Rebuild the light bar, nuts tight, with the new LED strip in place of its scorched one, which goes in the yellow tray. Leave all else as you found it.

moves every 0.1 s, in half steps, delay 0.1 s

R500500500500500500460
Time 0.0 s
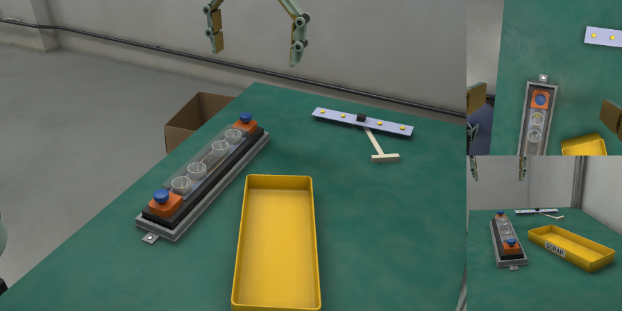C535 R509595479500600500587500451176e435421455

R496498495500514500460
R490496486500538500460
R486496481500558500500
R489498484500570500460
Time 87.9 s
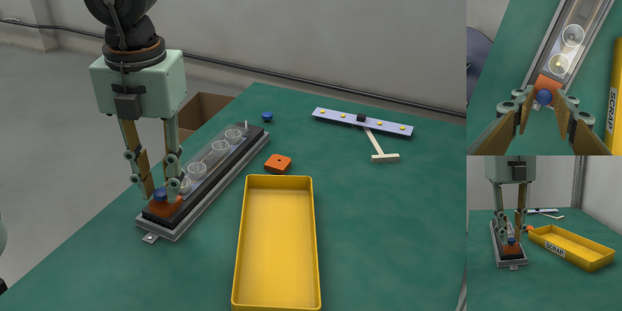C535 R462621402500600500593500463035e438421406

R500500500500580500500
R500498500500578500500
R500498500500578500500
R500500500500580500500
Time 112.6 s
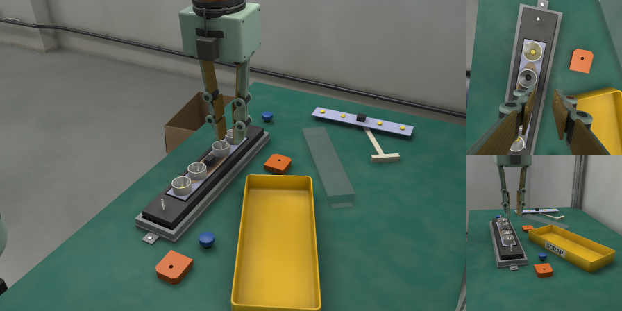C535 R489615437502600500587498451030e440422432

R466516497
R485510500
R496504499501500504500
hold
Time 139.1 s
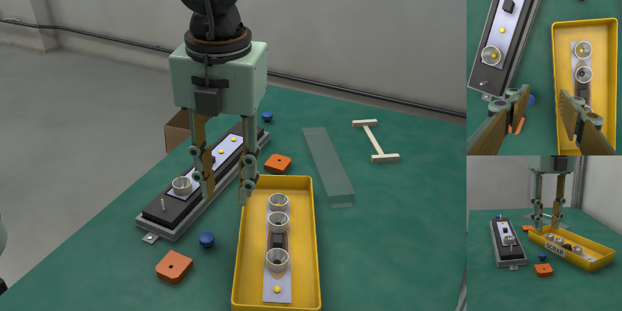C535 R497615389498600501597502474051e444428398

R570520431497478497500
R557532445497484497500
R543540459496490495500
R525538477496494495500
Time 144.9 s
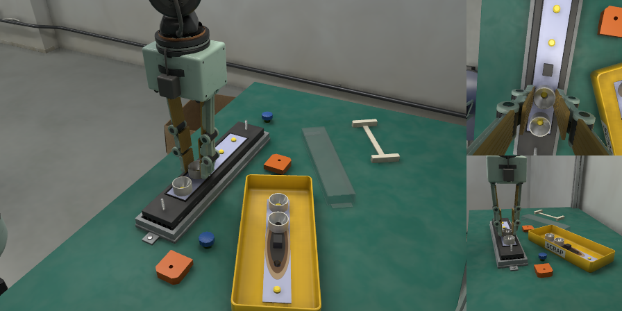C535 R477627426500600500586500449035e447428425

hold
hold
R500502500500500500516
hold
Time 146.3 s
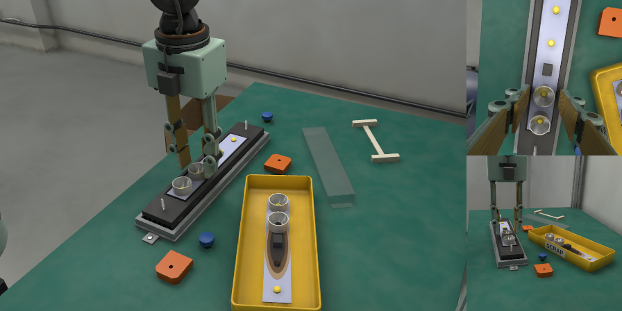C535 R477623426500600500586500449051e444425425

R569470448501482502500
R577484440498474501500
R582498436498470499500
R580502437499472498500
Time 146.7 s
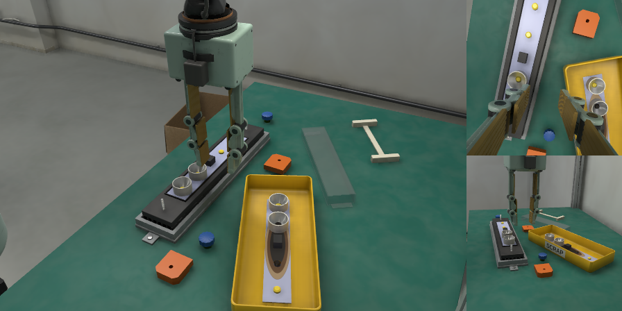C535 R493616414499600500594501465051e444425415

R580508437499472498500
R579518439497472497500
R565530451497478497500
R548538464497486497500
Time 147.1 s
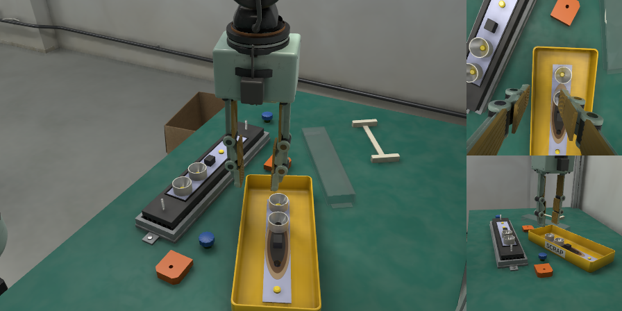C535 R510618401498600501599502485051e452434407

R527538478497492497500
R510528491
R502516499
R501504502499500496500
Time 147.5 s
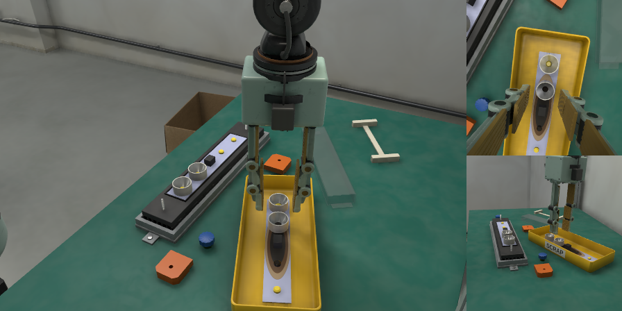C535 R515625396498600500600502490051e457439405

hold
hold
R500524500
R502542499
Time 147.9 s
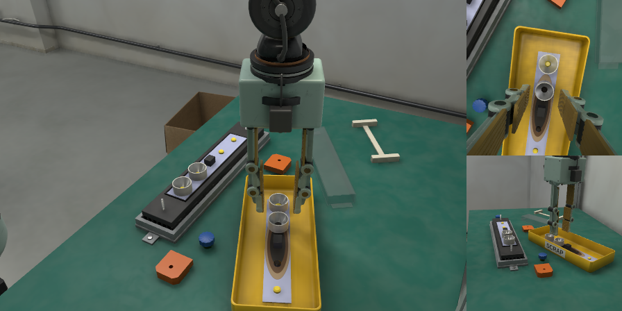C535 R515625397500600500600500490051e457440405

R502544499
R500532500
R500520500
R500516500
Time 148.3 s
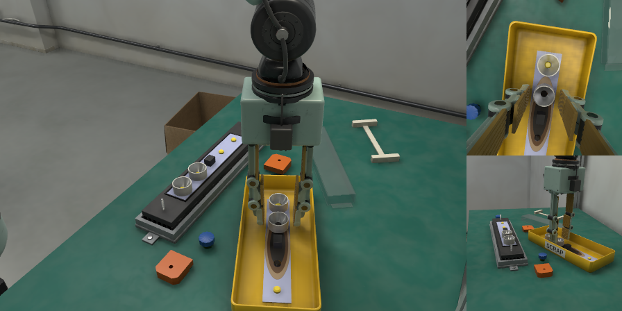C535 R515634397500600500600500490051e462445404

hold
hold
hold
R500500500500500500479
hold
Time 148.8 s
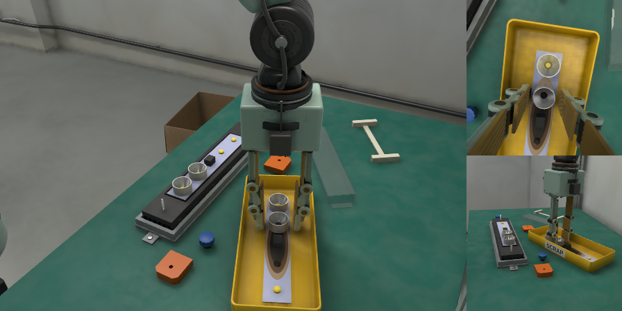C535 R515635397500600500600500490051e462446404

hold
hold
hold
hold
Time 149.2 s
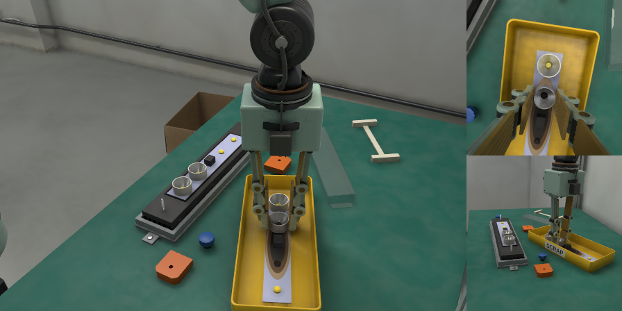C535 R515635397500600500600500490035e462446404

R500500500500500500493
R500500500500500500504
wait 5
R500490500
R499478502
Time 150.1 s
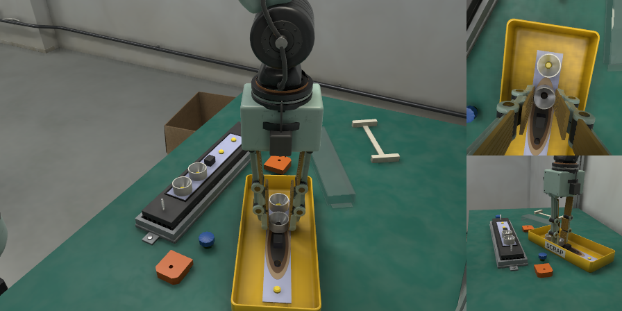C535 R515635397500600500600500490035e462445404

R494454510500502500500
R489438522500506500500
R477436544501514502500
R464448566501520502500
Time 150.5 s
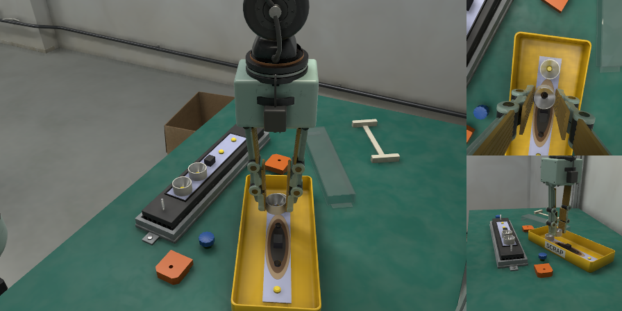C535 R512623402501600500599499485035e454436408

R456466581501524502500
R451478586501524502500
R451492588501524504500
R450498590503524503500
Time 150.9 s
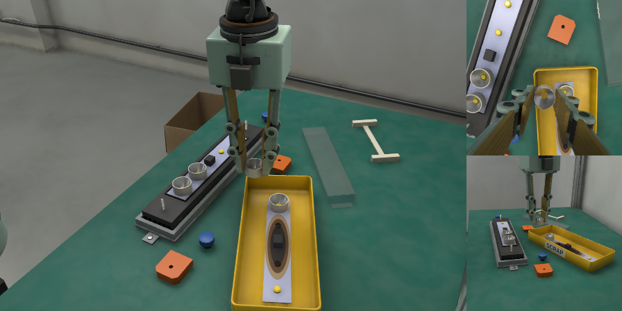C535 R504618418501600499595498469035e448429418

R452504590503524503500
R451506588502522501500
R457508578502518501500
R464510564505512503500
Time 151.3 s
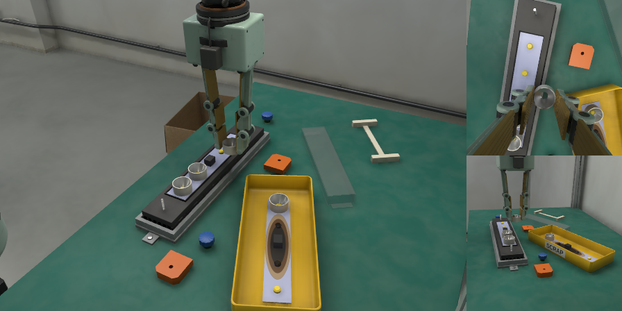C535 R492618439501600498588498452035e444426435

R475514544505506503500
R486516525
R494510510
R499504502
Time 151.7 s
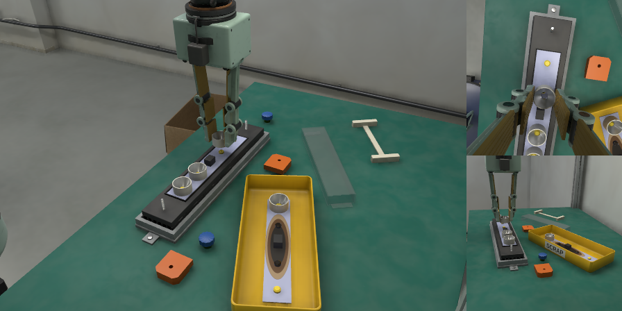C535 R488621445500600500586500449035e445427439

hold
hold
R500510500
R500520500
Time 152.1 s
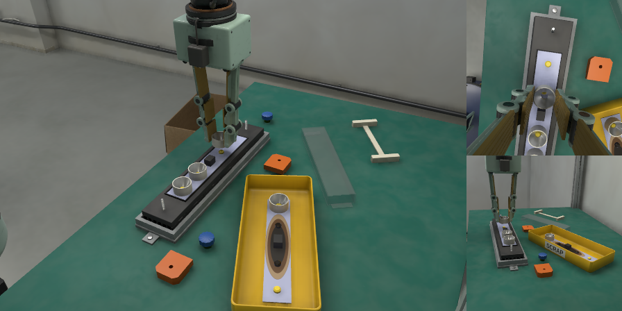C535 R488621445500600500586500449035e445427439

R500526500
R498520501
R500516500
R500512500
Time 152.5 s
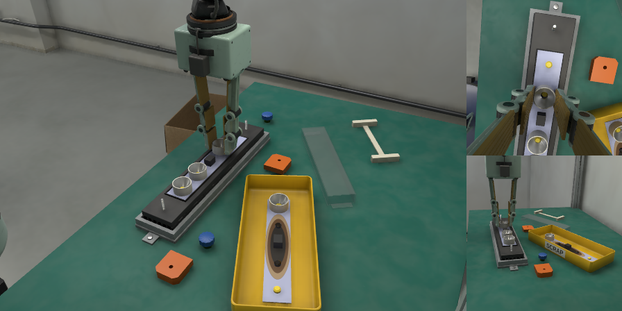C535 R488626445500600500586500450035e449431439

R500506500
hold
hold
R500502500500500500516
hold
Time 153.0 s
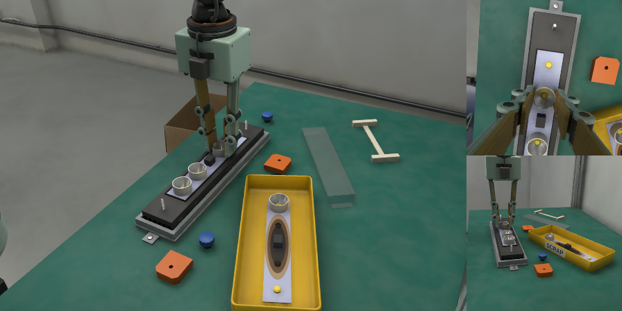C535 R488627445500600500586500449035e449431439

hold
hold
hold
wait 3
R500482500
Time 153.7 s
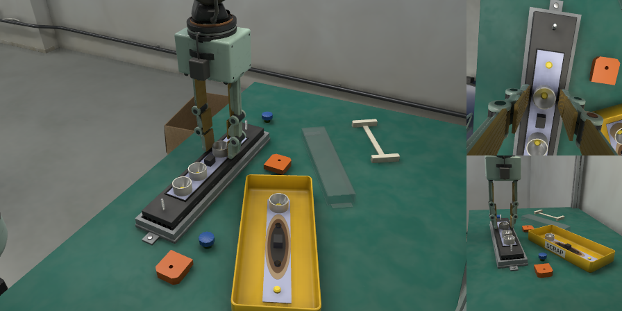C535 R488627445500600500586500450051e449431439

R503462497
R516452477500494500500
R535456455500488500500
R551470436501482502500
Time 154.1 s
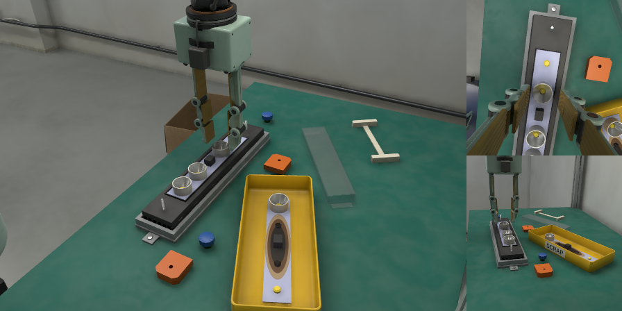C535 R491619442500600500588500452051e444426435

R559484428499474502500
R564498422498470501500
R560502423499470498500
R560510423499472498500
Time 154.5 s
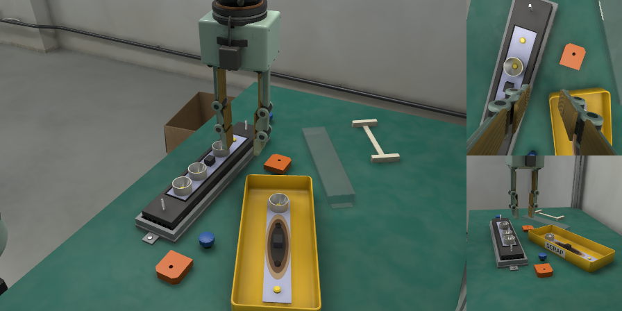C535 R503616426499600501596501470051e448429423

R559518426498474499500
R548530439497478497500
R533536456497486497500
R518536476497494497500
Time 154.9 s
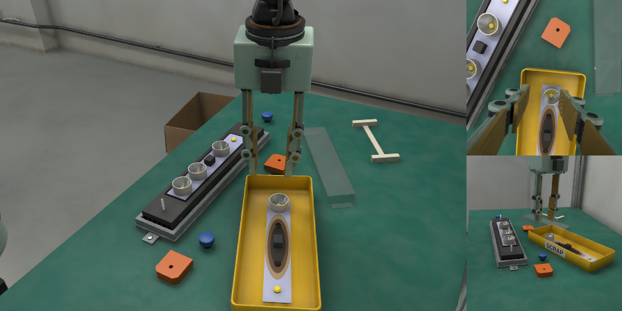C535 R514620412498600501599502488051e455436414

R508528492497498497500
R500514500
R500504500
hold
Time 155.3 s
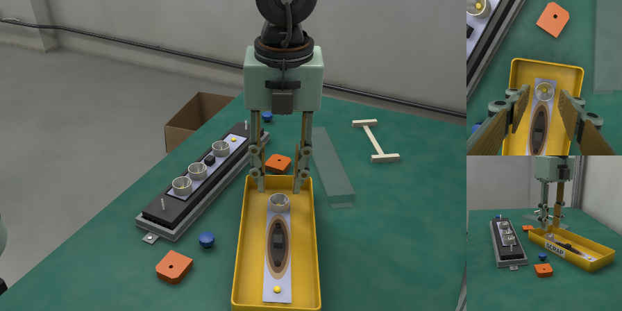C535 R516625410499600500600501490051e457439414

hold
R500522500
R500542500
R502546499
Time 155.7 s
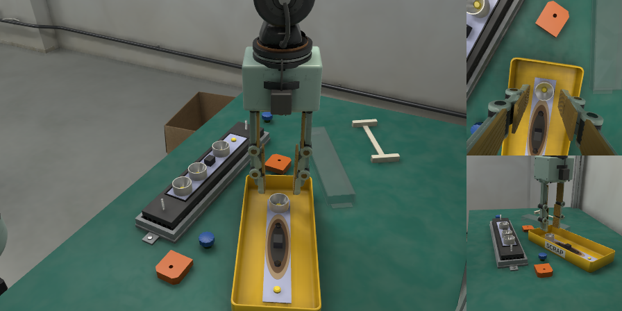C535 R516628410500600500600500490051e460442413

R500532500
R500518500
R500514500
R500508500
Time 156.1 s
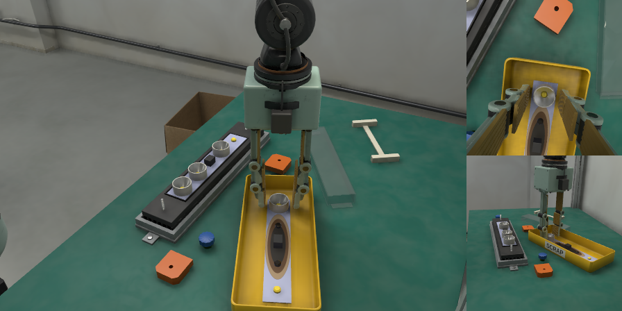C535 R516635410500600500600500490051e463445413

hold
hold
R500498500500500500479
R500500500
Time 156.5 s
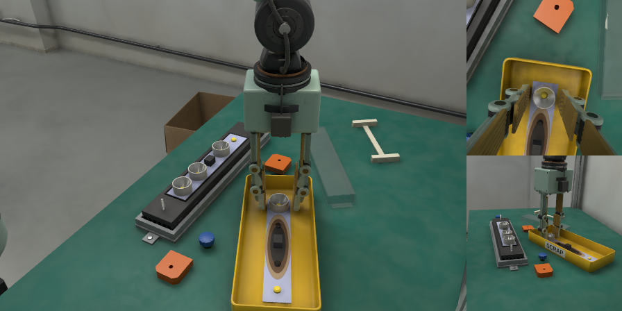C535 R516635410500600500600500490051e463446413

hold
hold
hold
hold
R500500500500500500493
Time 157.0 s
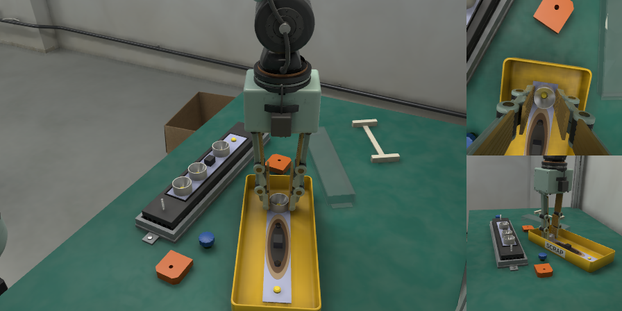C535 R516635410500600500600500490035e463446413

R500500500500500500504
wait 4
R500490500
R499476502500502500500
R495450512500504500500
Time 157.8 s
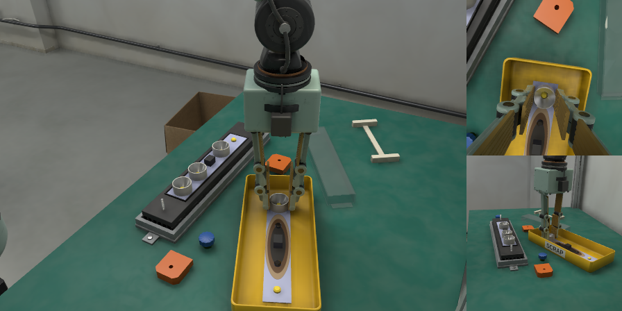C535 R516634410500600500599500490035e461444413

R488434526500508500500
R475432554500518500500
R464448580501524502500
R456470597499526504500
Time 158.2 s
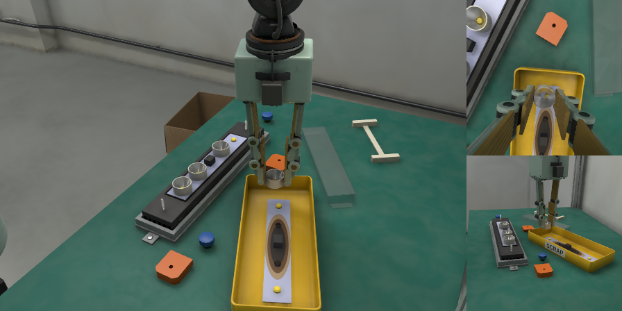C535 R513621418501600500598499480035e452432421

R451486602501528504500
R454498604502530501500
R451502602502528501500
R457508595503522503500
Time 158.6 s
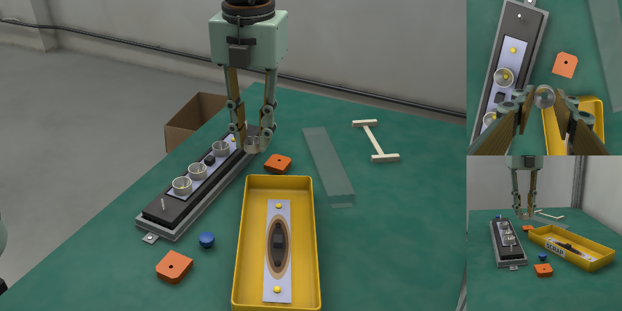C535 R504618437501600499592499462035e448429433

R463510583503516503500
R475514559505510503500
R485516535
R494512514
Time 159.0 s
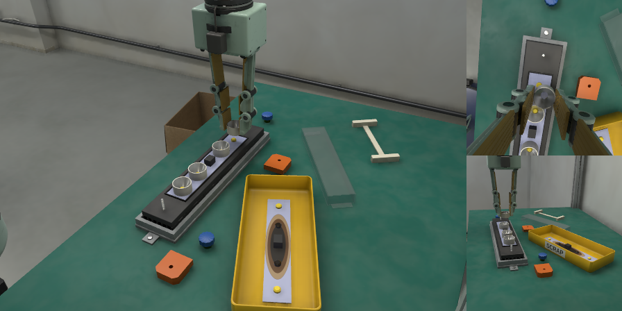C535 R496620456500600499586499450035e446429446

hold
hold
hold
R500512500
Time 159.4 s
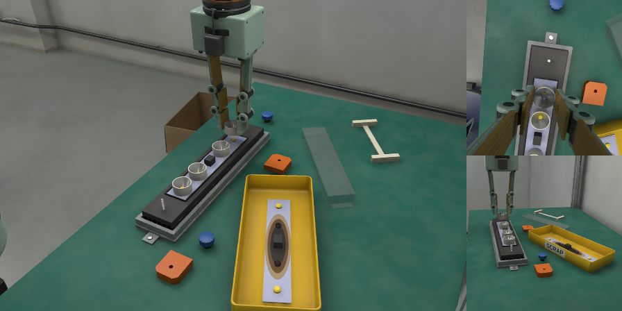C535 R495621457500600500586501450035e446429446

R500522500
R502524499500502500500
R500518500
R500516500499500498500
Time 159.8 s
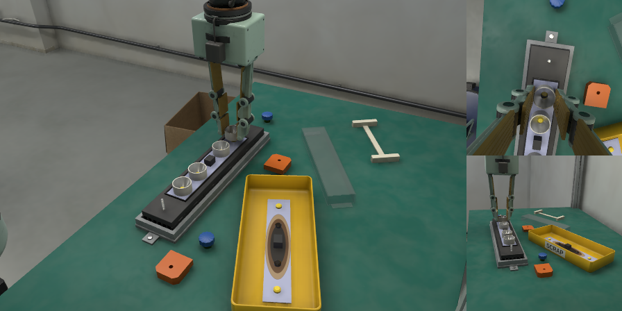C535 R495625457499600500586501449035e449433446

R500514500
hold
hold
R500502500500500500516
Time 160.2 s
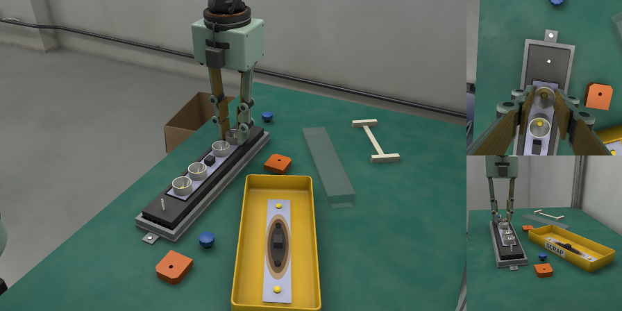C535 R495627457500600500586500449035e450434447

hold
hold
hold
hold
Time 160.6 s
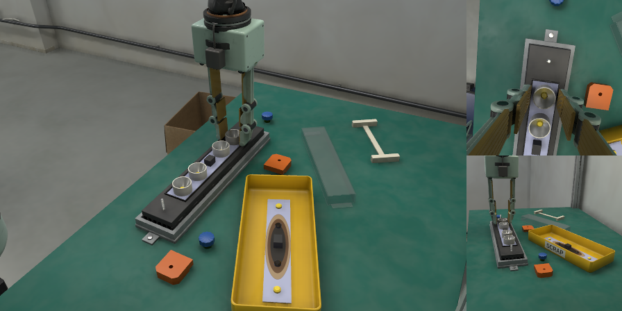C535 R495627457500600500586500449051e450434447

hold
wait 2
R500482500
R506462498500500500519
R531450492500492500500
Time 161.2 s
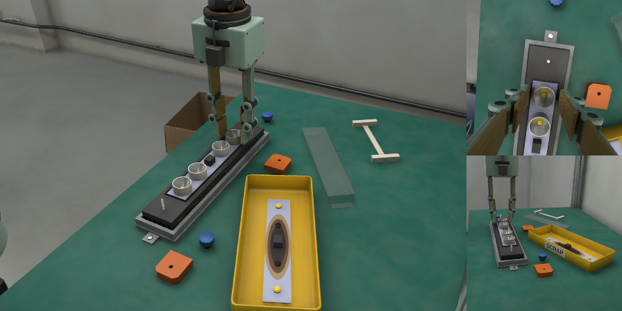C535 R495623456500600500586500449052e448431446

R564454483500484500500
R587470476501474502500
R600484473501464502500
R607496469500460500500
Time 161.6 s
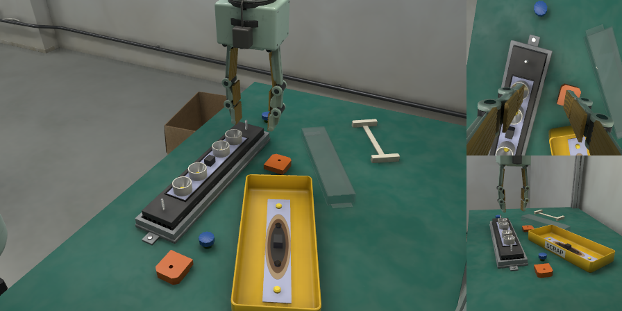C535 R510616453499600501593501463070e448430442

R606502469499460498500
R606512469499460496500
R602522472499462496500
R587534476499470496500
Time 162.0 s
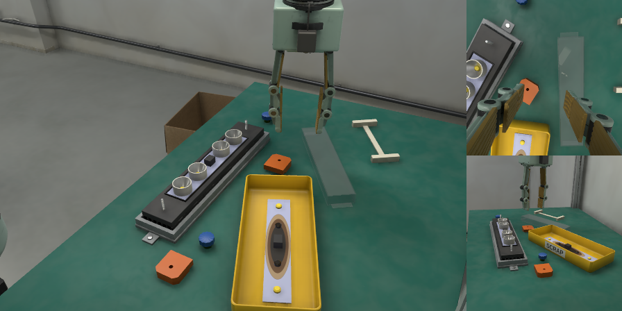C535 R535617445497600500600503496070e461443436

R566544482498478494500
R539542489500486494500
R515532496
R503518497
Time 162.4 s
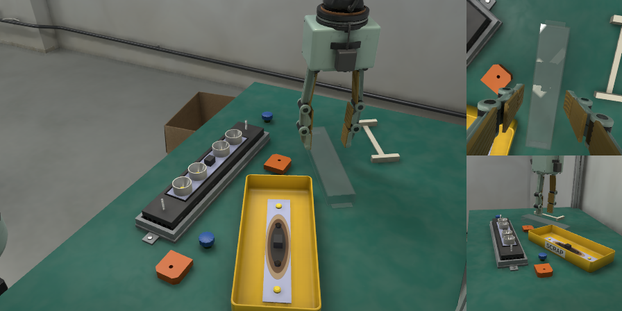C535 R545625443498600501600502507070e468453435

R500508500
hold
hold
R500518500
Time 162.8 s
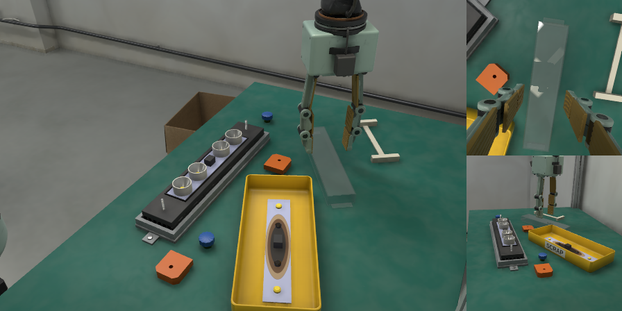C535 R545626443500600500600500507070e468453435

R501536502
R501542502
R500534500
R500524500
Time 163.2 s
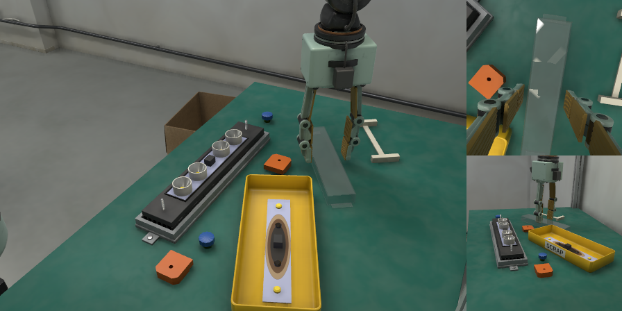C535 R545634443500600500600500507070e471458435

R500520500
R500508500
hold
hold
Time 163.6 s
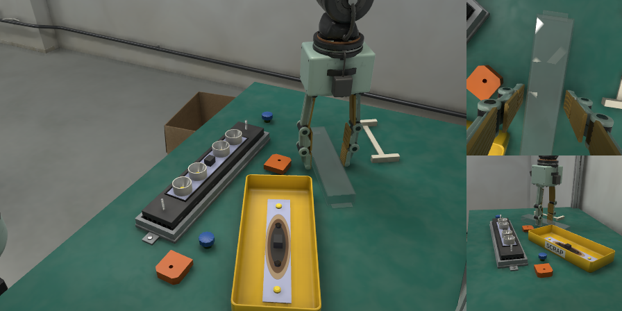C535 R545636443500600500600500507070e472459435

R500500500500500500481
hold
hold
hold
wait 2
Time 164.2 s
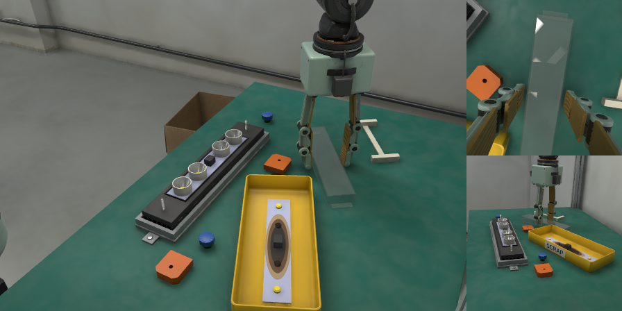C535 R545636443500600500600500507059e472459435

hold
hold
R500500500500500500495
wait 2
R500484500
R498464501
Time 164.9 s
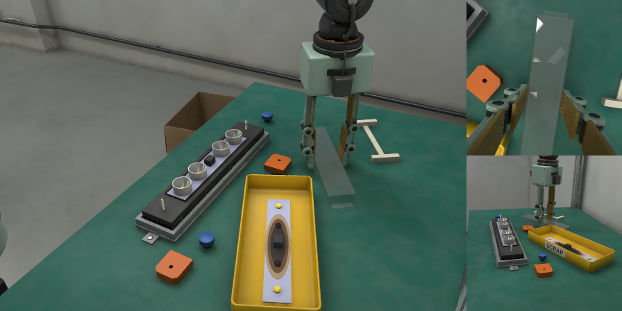C535 R545636443500600500600500507055e472459435

R485438498500504500500
R468424496500510500500
R440426494501520502500
R414442490499528504500
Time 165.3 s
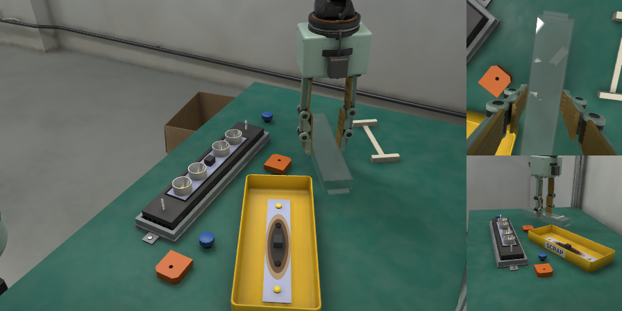C535 R542625443501600500600499503055e465449435

R399466488499532504500
R391478486499532504500
R389492487499532504500
R389498487500534506500
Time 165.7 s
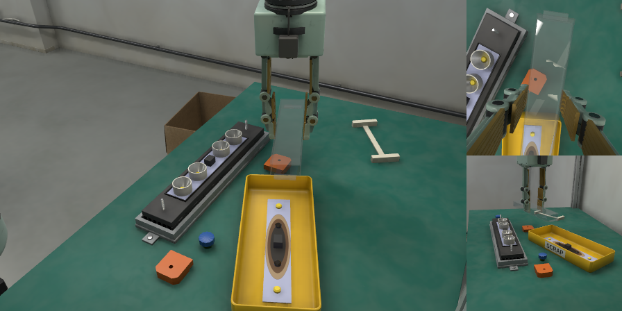C535 R518615440503600500597498477055e450431433

R389502487500534506500
R391506486500532506500
R401508488501524504500
R414512490501516504500
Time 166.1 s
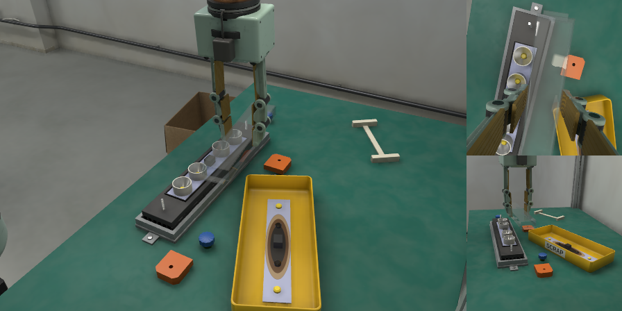C535 R494616437502600500589498454055e442424432

R440514494500510506500
R464516497
R485512498
hold
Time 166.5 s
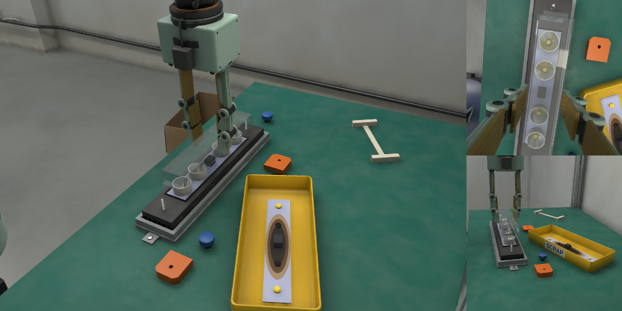C535 R483619436500600500586500449055e442423432

hold
hold
R500508500
R501518502
